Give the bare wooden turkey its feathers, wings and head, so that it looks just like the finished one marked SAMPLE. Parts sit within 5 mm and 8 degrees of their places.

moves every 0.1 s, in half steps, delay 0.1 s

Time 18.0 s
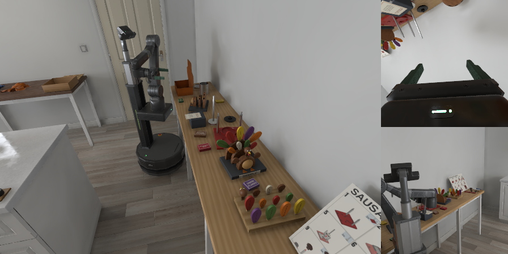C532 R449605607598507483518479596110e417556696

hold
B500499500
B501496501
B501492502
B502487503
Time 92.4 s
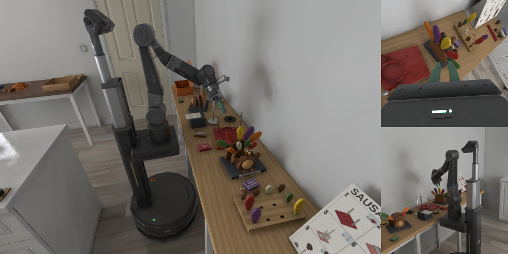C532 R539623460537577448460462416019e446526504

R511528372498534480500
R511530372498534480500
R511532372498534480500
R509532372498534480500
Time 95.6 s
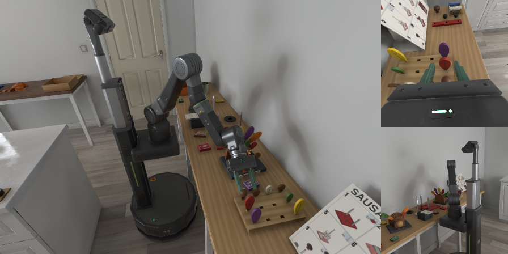C532 R548658370514562423401500483048e494554455

R502532477
R502536475
R502532477
R502524482
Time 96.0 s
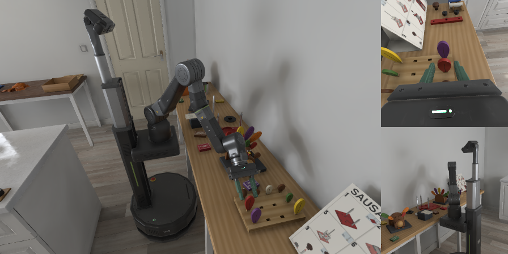C532 R549665365513562423401500483048e496559450

R500516489
R499506497
hold
hold
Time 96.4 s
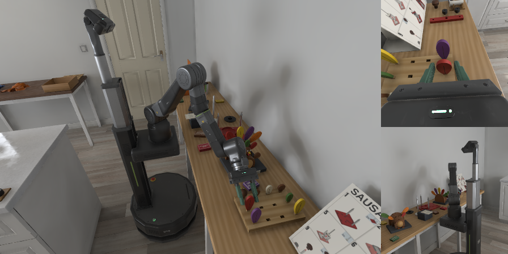C532 R549668363513562423401500483048e497562447

R499498502500500500460
R497498501500500500460
R497498501500500500460
hold
R499498502500500500463
hold
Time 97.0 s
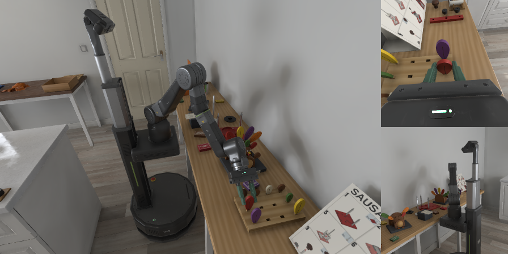C532 R549668363513562423401500483037e497562447

R499486502
R499462502
R497434508497498501500
R495410515497494501500
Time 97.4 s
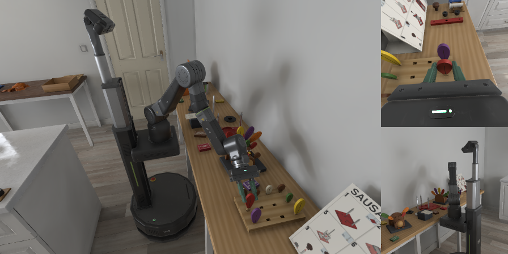C532 R549660363514561422402500482037e495558451

R492404529497490503500
R490410545497490503500
R487422566497488503500
R481430584496486505500
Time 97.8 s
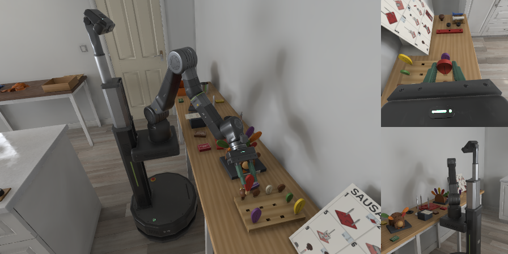C532 R547641373519560422403497474037e486545463

R477440602496486505500
R476452615496486505500
R476460623496486505500
R473464624497484503500
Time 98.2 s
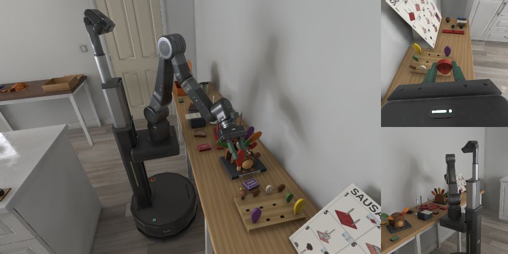C532 R542630397525558423407492464037e473534480

R473464624497484503500
R475466625496484505500
R476468627496486505500
R476470627496486505500
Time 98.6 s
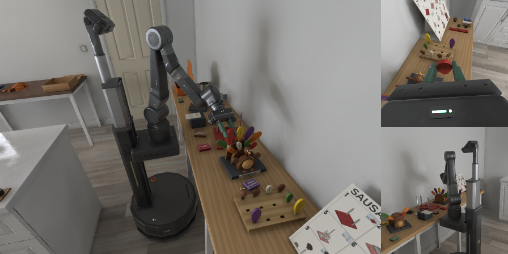C532 R537622425533557424412488453037e457527497

R478474628496484505500
R480476629496484505500
R480478629496484505500
R482482629496484505500
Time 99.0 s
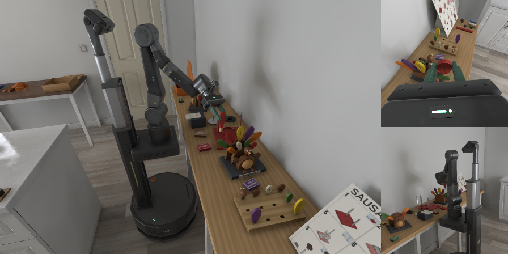C532 R532617453540555427419484444037e441526505

R486486629496484505500
R488488629498486506500
R489492632498486506500
R489498632496484505500
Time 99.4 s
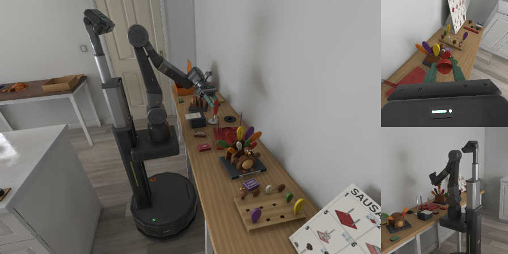C532 R529614481546554430426479436037e434526503

R491502633496484505500
R495504634498484506500
R497506635496484505500
R497508635496486505500
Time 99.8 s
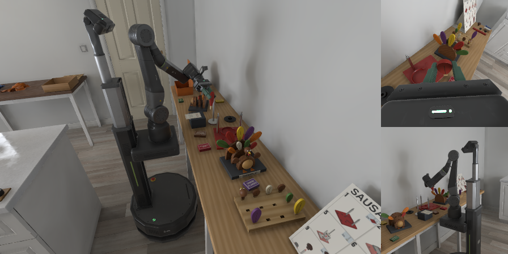C532 R527614510553554434436474428037e441526506

R497510635496486505500
R499512635496484505500
R499512635498484506500
R499514633498484506500
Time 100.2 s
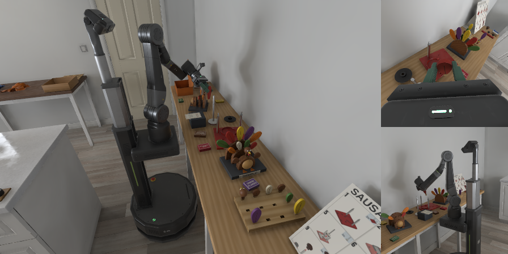C532 R526617539558554439445470422037e449527520

R499516633497484503500
R501516634497486503500
R501518634496486505500
R501520634496484505500
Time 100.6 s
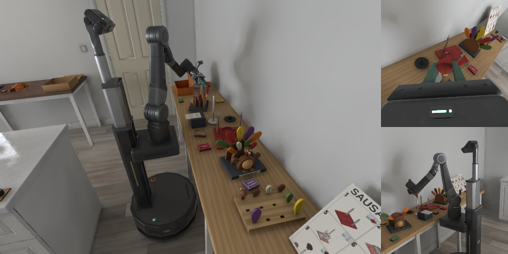C532 R526620568562554443455465418037e454532539

R501520634496482505500
R502518632497484503500
R503520630497484503500
R503520630497484503500
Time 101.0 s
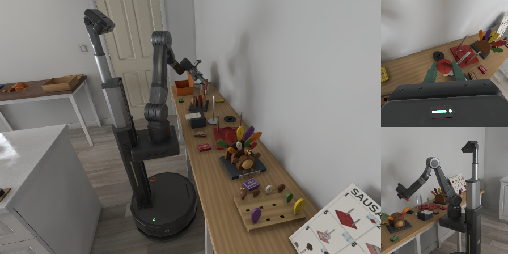C532 R526624598567554449467461414037e456541559

R502520632497484503500
R502524632496484505500
R503530624496484505500
R506534610497486503500
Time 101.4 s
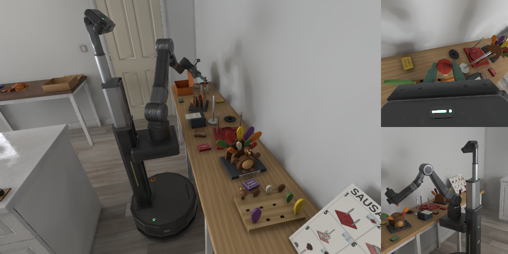C532 R527629626570555455478457412037e457555577

R507538589499488502500
R506538560500492500500
R506528530500496500500
R503512510
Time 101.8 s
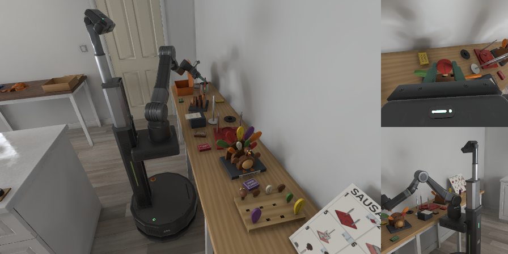C532 R528637640572555459483456412037e458565587

R502502501
hold
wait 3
R499498496
hold
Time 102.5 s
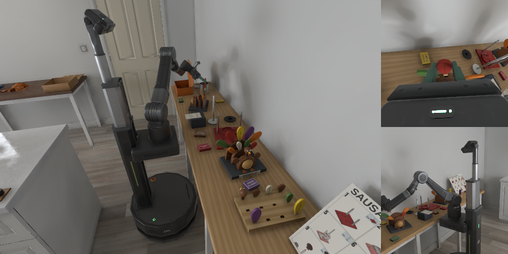C532 R528638640572555459484456412037e458566587

hold
hold
R499502496
R498506495
R496508492
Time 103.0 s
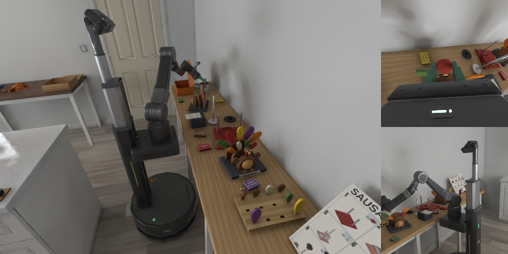C532 R528638640572555459484456412037e458566587

R496508492
R498508493
R498508493
R498508493
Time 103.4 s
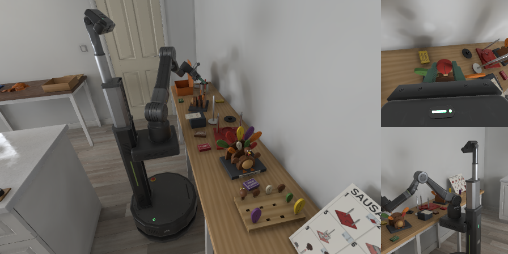C532 R528641639572555459484456412037e458565587

R498508493499500502500
R498508493
R498510493
R498510493
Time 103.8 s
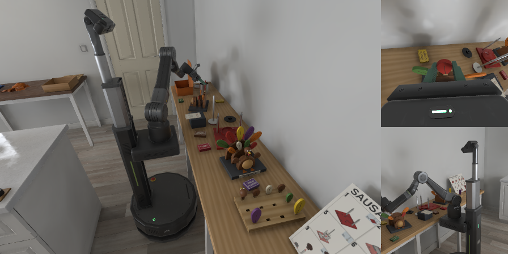C532 R527643638572556459484455412037e458566587

R498508493
R498508493
R500506494
R499502496
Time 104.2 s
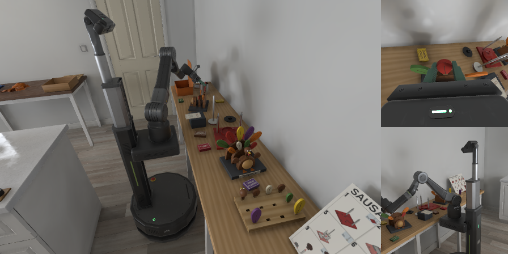C532 R527644637572556459484455412037e458566587

hold
hold
R501498498
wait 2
R499498497
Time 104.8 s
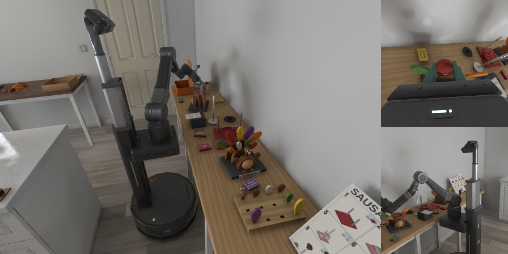C532 R527644637572556459484455412037e458566587

R499498497501500498512
hold
hold
hold
hold
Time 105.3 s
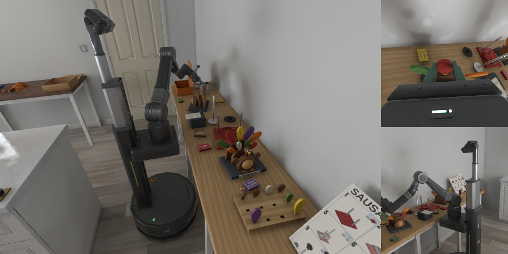C532 R527644637572555459484456412037e458566587

hold
hold
R486490504
R468478512
R457468502500502500500
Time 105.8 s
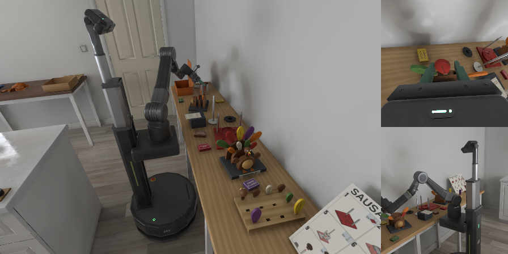C532 R525643638572555459484456412049e456565587

R459466479502506501500
R471468439503510499500
R480472402505512498500
R488478379506514496500
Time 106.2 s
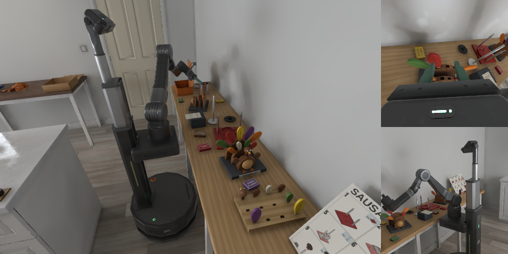C532 R518637633571555456480457412049e453559582

R493484370505516498500
R498486368505516498500
R498486368505516498500
R498486368505518498500
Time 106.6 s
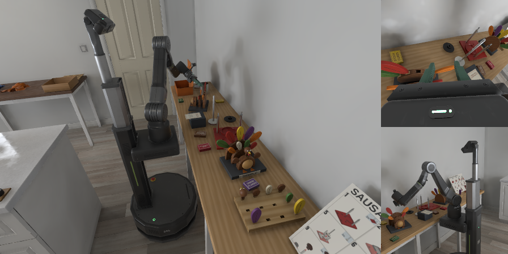C532 R516633602567556451468462413049e452542561

R498488368505518498500
R501488367505516498500
R500490368506516496500
R500490368506518496500
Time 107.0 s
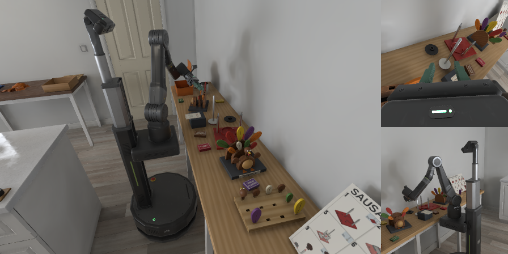C532 R516630573562557446457466416049e451533543

R502492369505516498500
R503492367505516498500
R503492367505516498500
R503494367505516498500
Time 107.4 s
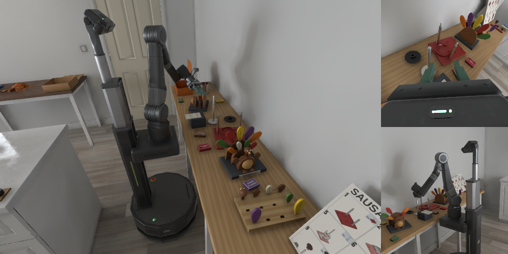C532 R517629544556558441446471421049e449528525

R504496370506516496500
R506498370506516496500
R506498370505516498500
R506498370505516498500
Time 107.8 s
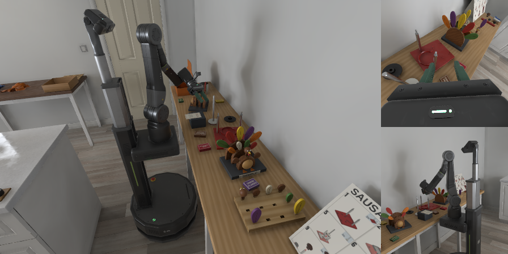C532 R517628515550559437437476426049e443526509

R507500371504516495500
R509502374503516497500
R510502381503514497500
R514504384504514495500
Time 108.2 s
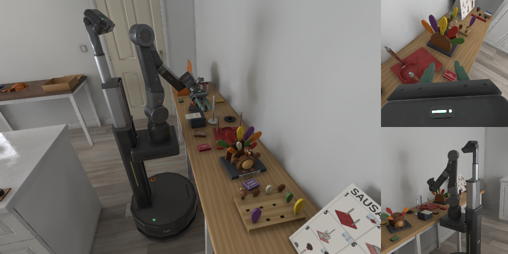C532 R519629487544561434428480434049e437526503

R514506384506514496500
R516508383505514498500
R519510380503514497500
R522514378503516497500
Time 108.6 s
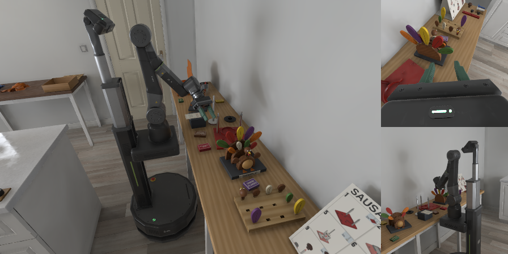C532 R521630462538563432421485441049e441526505

R525516375503516497500
R528518374503516497500
R530520375506516496500
R531522375506516496500
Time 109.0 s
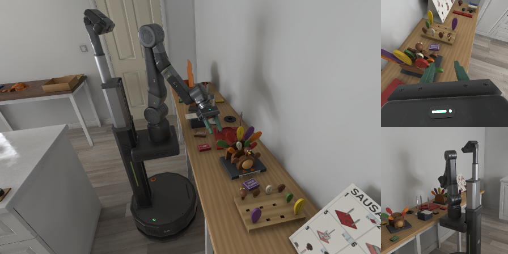C532 R526635435531565431414489451049e457527496

R533526376505516498500
R537528377503516497500
R539530378503514497500
R540532381506514496500
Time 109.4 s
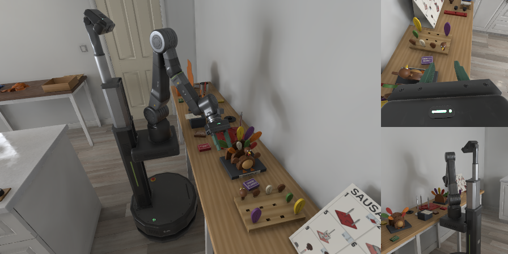C532 R534641408524567430408493461049e472534480

R540532381506516496500
R540532381503516497500
R540532381503516497500
R539532384505516498500
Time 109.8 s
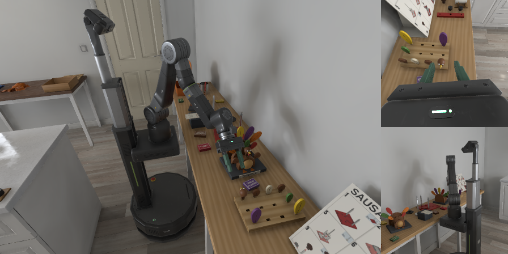C532 R542648382517570431404496472049e486545464

R536532394505514498500
R530530409503512497500
R522524431501508498500
R514516454500504500500
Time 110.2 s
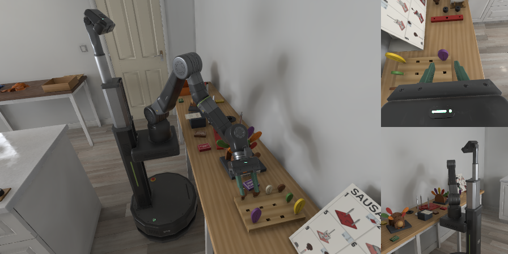C532 R548655362512573432402499481049e494555455

R506506477
hold
hold
R499498502
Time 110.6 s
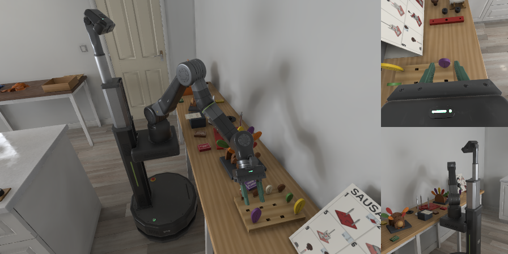C532 R550657355511573432401499483049e497559451

hold
hold
R499498504
hold
R499498504
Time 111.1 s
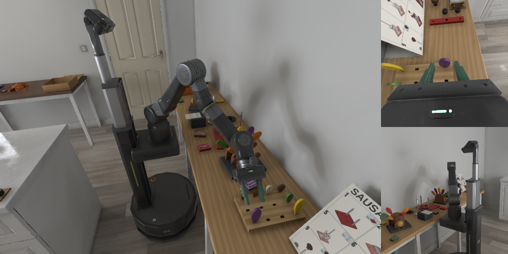C532 R550657356511573432401499483049e497559451

hold
hold
R500522487499502497500
R502546475
R504552472
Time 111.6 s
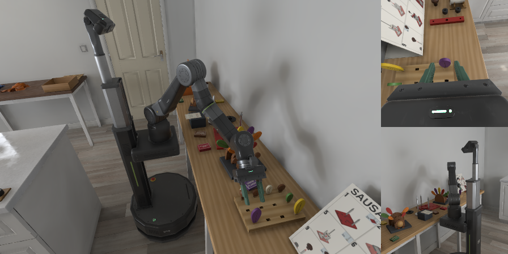C532 R550661354511572432401500484049e499563448

R504540478
R500522487
hold
hold
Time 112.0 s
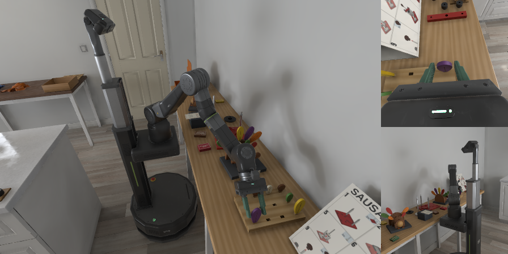C532 R551668349511572432401500484049e500568444

hold
R497498501500500500460
R497498501500500500460
R499498502500500500460
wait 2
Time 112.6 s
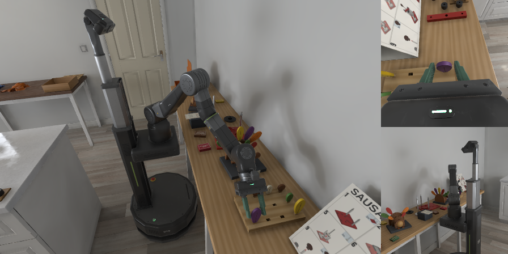C532 R551668350511572432401500484045e500568444

R497498501500500500463
R497494501
R497474503
R499452508
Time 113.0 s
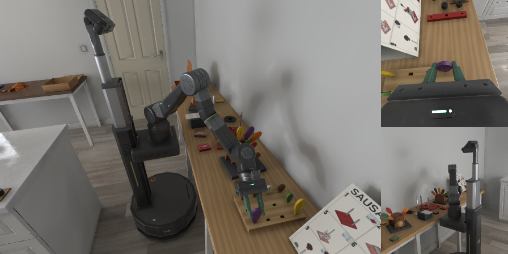C532 R551667349511573432401500484037e500567445

R501438528501496498500
R501430551503492497500
R502426579503488497500
R505426599503486497500
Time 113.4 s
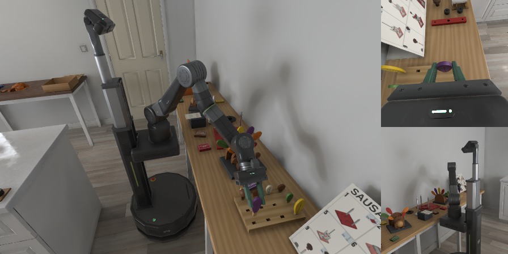C532 R552654357515573433402502479037e494555455

R506430610504486495500
R507434613506484496500
R506436615506484496500
R504436614506484496500
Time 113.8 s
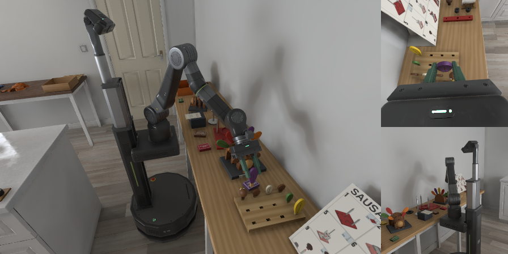C532 R554639381525574438405506468037e485541472

R504438616506484496500
R503440618506484496500
R503440618506484496500
R500442619506484496500
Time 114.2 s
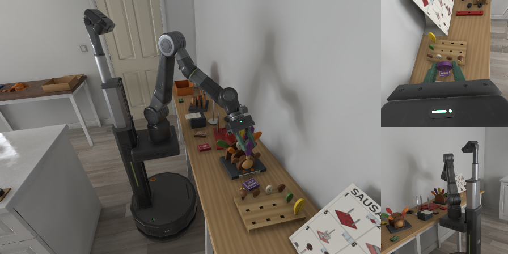C532 R555625406535575444410510457037e471532488

R500446621506484496500
R497448622506484496500
R495450623506482496500
R495452623506482496500
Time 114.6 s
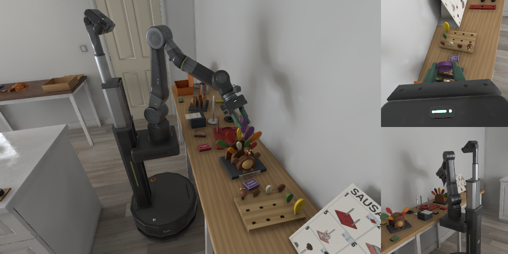C532 R554613432544575451416515447037e455527500

R492456624506484496500
R489460626506484496500
R489462628506484496500
R487464627506484496500
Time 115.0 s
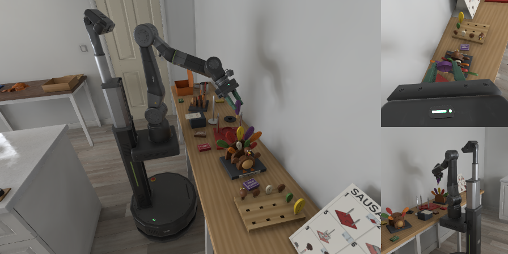C532 R553605456551575459423519439037e442526505

R485470626506482496500
R484478628506482496500
R484486630506484496500
R481492631506484496500
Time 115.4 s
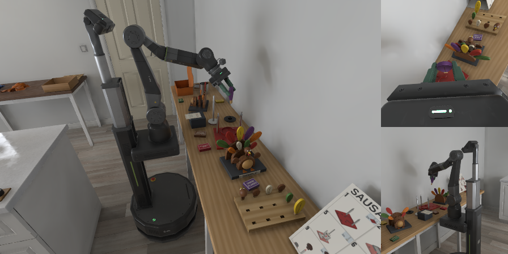C532 R549598487559574469433524430037e427527502

R479502631508482496500
R479510631508482496500
R477518630506482496500
R475524629506482496500
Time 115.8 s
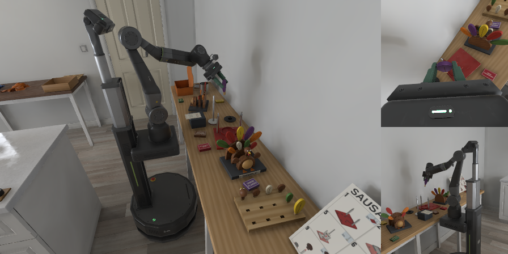C532 R544599516565573479443529423037e426527496

R474532627506484496500
R475538625506484496500
R474544622506482496500
R472548622508482496500
